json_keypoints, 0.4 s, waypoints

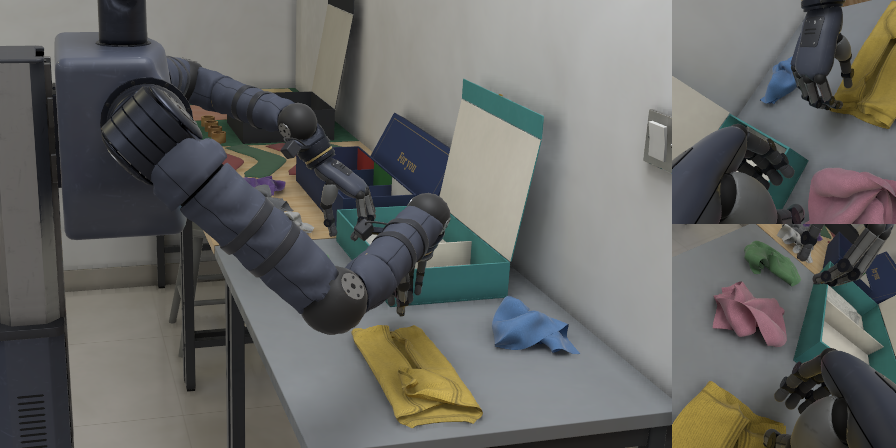R 510 37 864, 0 0 -100, 6 100 0, 28, tips 15 25 124, 21 68 125, 4 68 125, -12 69 122, -27 71 109. L 457 211 944, -2 1 -100, -87 50 2, 27, tips 15 -26 124, 21 -68 126, 4 -68 125, -13 -69 122, -27 -71 110. Base. Camera -38 -1567 1556, 25 92 -31, 97 -25 2
{"right": {"points": [509.4, 36.7, 984.1, 508.1, 12.9, 864.1, 511.2, 61.2, 864.2], "thumb": [14.7, 24.9, 124.3], "index": [20.8, 68.2, 125.3], "middle": [4.1, 68.3, 125.4], "ring": [-12.5, 68.8, 121.8], "little": [-27.4, 70.6, 109.5]}, "left": {"points": [459.3, 209.7, 1064.4, 436.4, 222.9, 945.0, 477.2, 199.5, 943.8], "thumb": [14.6, -25.9, 124.4], "index": [21.1, -67.8, 125.7], "middle": [4.1, -68.1, 125.1], "ring": [-12.7, -68.8, 121.7], "little": [-27.2, -70.9, 109.6]}, "base": [0.0, 0.0, 0.000]}

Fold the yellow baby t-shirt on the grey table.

{"right": {"points": [522.2, 35.8, 987.5, 520.9, 12.0, 867.4, 524.0, 60.1, 867.6], "index": [20.7, 68.3, 125.3], "middle": [4.0, 68.3, 125.6], "ring": [-12.5, 68.4, 121.8], "little": [-27.3, 70.8, 109.5]}, "left": {"points": [448.4, 173.6, 1044.0, 435.1, 194.0, 924.1, 462.0, 154.9, 923.9], "thumb": [14.7, -25.4, 124.4], "index": [21.1, -68.0, 125.7], "middle": [4.1, -67.7, 124.4], "little": [-27.2, -70.7, 109.6]}}
